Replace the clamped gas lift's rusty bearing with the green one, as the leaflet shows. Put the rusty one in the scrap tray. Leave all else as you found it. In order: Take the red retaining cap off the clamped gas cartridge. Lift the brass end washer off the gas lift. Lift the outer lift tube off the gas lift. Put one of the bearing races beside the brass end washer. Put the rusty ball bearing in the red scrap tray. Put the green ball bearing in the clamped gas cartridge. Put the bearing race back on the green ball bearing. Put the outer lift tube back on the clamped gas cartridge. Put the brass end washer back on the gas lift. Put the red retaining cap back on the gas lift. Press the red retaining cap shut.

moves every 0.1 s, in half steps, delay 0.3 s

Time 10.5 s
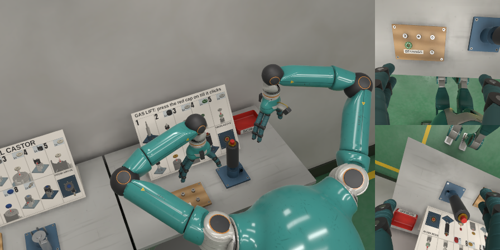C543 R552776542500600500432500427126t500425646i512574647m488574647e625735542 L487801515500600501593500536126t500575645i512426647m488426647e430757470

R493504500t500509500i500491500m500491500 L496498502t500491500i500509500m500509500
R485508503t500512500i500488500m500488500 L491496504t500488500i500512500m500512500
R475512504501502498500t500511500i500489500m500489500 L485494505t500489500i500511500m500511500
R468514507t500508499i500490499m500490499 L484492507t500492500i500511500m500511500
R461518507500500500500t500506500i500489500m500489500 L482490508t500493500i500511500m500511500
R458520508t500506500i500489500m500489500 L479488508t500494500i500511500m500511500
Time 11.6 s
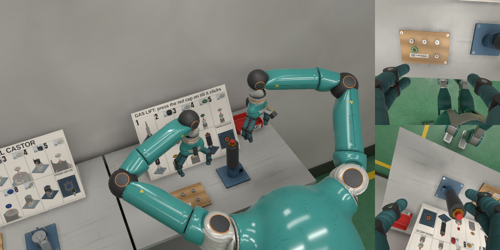C543 R541782544500600500432500427088t500444646i512549647m488549647e614737544 L481798518500600501593500536088t500556646i512450647m488450647e429757468

R456520507t500509493i500489492m500489492e461502500 L477486512t500491494i500511492m500511492
R458520508t500509489i500490497m500490497 L478488510t500491490i500509497m500509497
R460520509t500512487i500494499m500494499 L480490507t500487487i500503499m500503499
R464516506t500511491i500495500m500495500 L484490507t500489490i500503500m500503500
R471514506t500509495i500496500m500496500 L487492506t500492494i500502500m500502500
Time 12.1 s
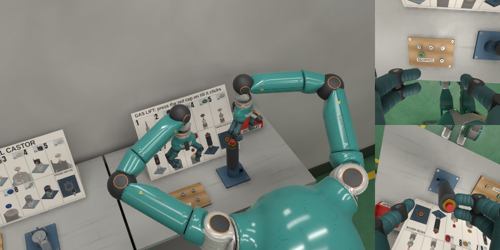C543 R527788546500600500432500427052t500459641i512528631m488528631e600738546 L474793521500600501593500536053t500541641i512472631m488472631e428757466

R479510504t500506498 L491494504t500495498i500502500m500502500
R486506501t500505499 L494496503t500499501
R493502500t500504500i500501500m500501500 Lt500499501i500505498m500505498
Rt500506499i500498499m500498499 Lt500497500i500500499m500500499
Rt500503500i500499500m500499500 Lt500497499i500499500m500499500
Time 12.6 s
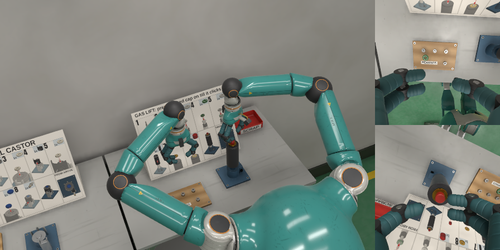C543 R519791547500600500432500427030t500473629i512521631m488521631e593740546 L470791523500600501593500536035t500528629i512476631m488476631e428757465

Rt500503499i500497499m500497499
R500502500t500501501i500500501m500500501
R503516499
R504530500
R503530502i500501500m500501500
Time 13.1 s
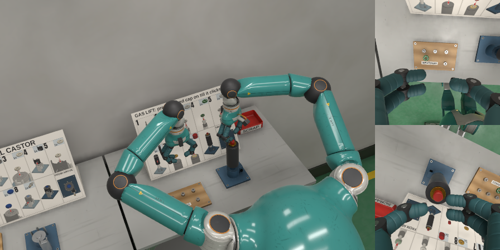C543 R519792547500600500432500427023t500479629i512519630m488519630e593740546 L470791523500600501593500536032t500525629i512476630m488476630e428757465

R502524501
R500520500
R500518500
R500512500
hold
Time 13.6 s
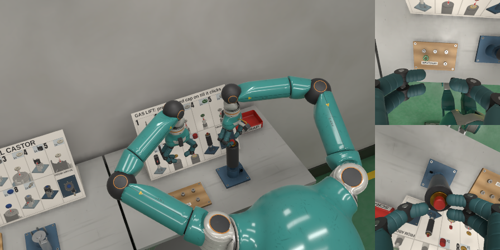C543 R519799548500600500432500427024t500479630i512520631m488520631e594743547 L470791523500600501593500536032t500525629i512476630m488476630e428757465

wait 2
Rt500505500i500495500m500495500
hold
Rt500505500i500495500m500495500
Rt500503500i500495500m500495500
Rt500503500i500495500m500495500
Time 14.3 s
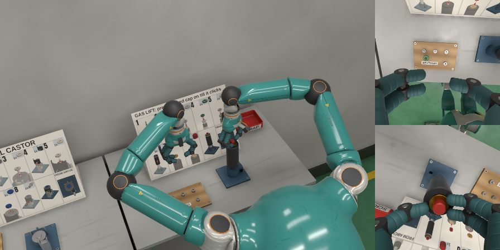C543 R519800548500600500432500427020t500481630i512518631m488518631e594744548 L470791523500600501593500536032t500525629i512476630m488476630e428757465

Rt500503500i500495500m500495500
Rt500499499i500499499m500499499
Rt500501498i500499499m500499499
R502504501i500499498m500499498
R502510501t500503499i500497499m500497499
R500512500t500502499
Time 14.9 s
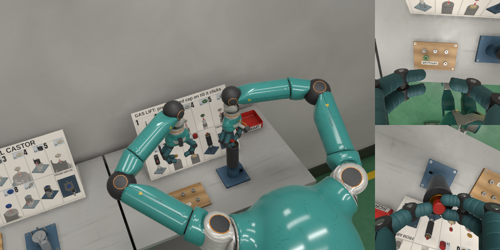C543 R519800547500600500432500427011t500485630i512513631m488513631e594744548 L470791523500600501593500536032t500525629i512476630m488476630e428757465

hold
Ri500499500
R502508501m500499500
hold
Rt500505498i500497499m500496499
Rt500509495i500493497m500493497
R502506501t500512494i500491496m500490496
R502500501i500491496
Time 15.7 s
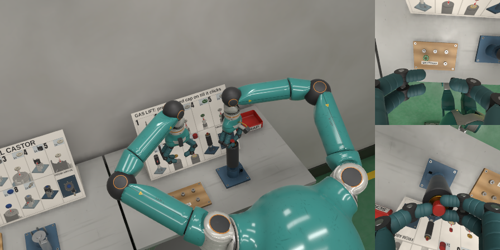C543 R519801547500600500432500427007t500487628i512511629m488511629e594744548 L470791523500600501593500536032t500525629i512476630m488476630e428757465

R500494500i500491496
R500490500t500511494i500490496m500490496
R500488500i500490495m500490495
R500484500
R500484500t500511493i500489494m500489494
R500490500
R500494500
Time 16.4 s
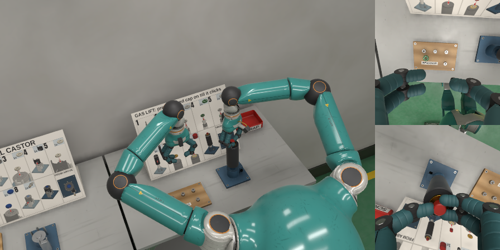C543 R519799548500600500432500427005t500488628i512510630m488510630e594743547 L470791523500600501593500536032t500525629i512476630m488476630e428756465

hold
hold
hold
R503478499t500509495i500491495m500491495 L523500511
R509462496t500507497i500492496m500492496 L549502524
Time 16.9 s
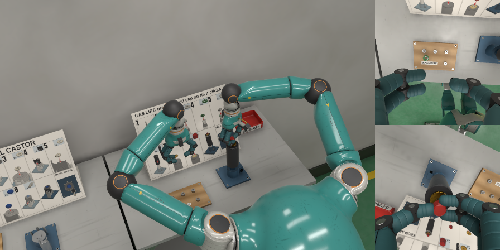C543 R519797548500600500432500427005t500488628i512510630m488510630e594743547 L470791523500600501593500536032t500525629i512476630m488476630e428757465

R535478488t500506498i500493497m500493497 L570502534e536492561
R561510480t500506498m500494497 L583504540e547490570
R573538475t500506497i500494497 L590504544e555488572
R571560474t500505497 L592504545500500500500
R563576477i500495497m500495497 L589502546
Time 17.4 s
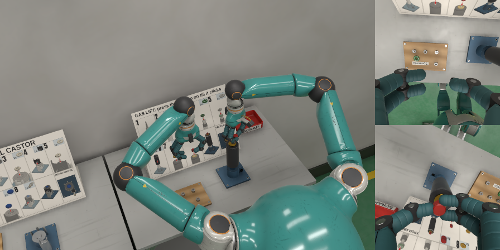C543 R524793546500600500432500427006t500487629i512510631m488510630e597740546 L481791528500600500593500536032t500525629i512476630m488476630e432756473

R556584480 L587504545500500500500
R553586480t500505498m500495498e543526507 L588504543
R553586480 L585504541
R553586480 L568502533
R553586480 L547500523
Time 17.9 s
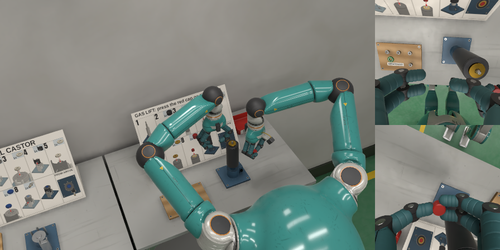C543 R543814539500600500432500427006t500487629i512510631m488510630e617747550 L508792542500600499593500536032t500525629i512476630m488476630e453754495

R553586480 L523502511
R550582483 L507502504
R539566486
R528546488e512514500
R516524493e507506500
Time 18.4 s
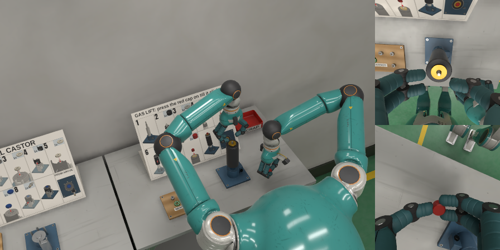C543 R557837534500600500432500427006t500487630i512510630m488510631e627757551 L519793547500600500593500536032t500525629i512476630m488476630e463754502

hold
hold
hold
R500514500 L504520498
R500530500 L508538498
